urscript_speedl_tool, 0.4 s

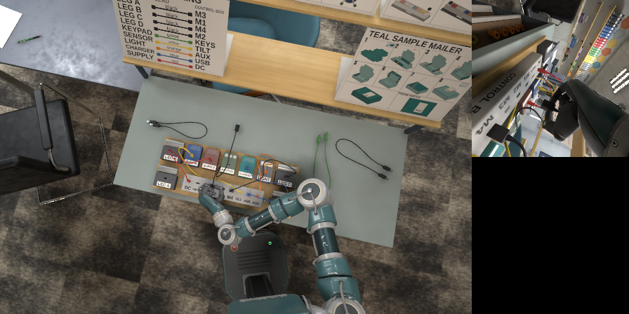R -97 1166 89, 17 41 89, -98 2 18, 5, tips 18 33 107, 18 60 108, 6 45 62, -10 43 56, -23 42 51. Base. Camera 2155, -1 99 16, 100 1 0

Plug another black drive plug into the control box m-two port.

speedl(in_tool([0.016, 0.002, 0.006, 0.00, 0.00, 0.00]), a=5)
rq_move(255)
set_thumb([-0.006, -0.022, 0.020])
set_index([-0.006, 0.020, 0.020])
set_middle([0.000, 0.000, 0.000])
set_ring([0.000, 0.000, -0.002])
set_little([0.002, 0.000, -0.003])
set_base([0.000, 0.000, 0.000])
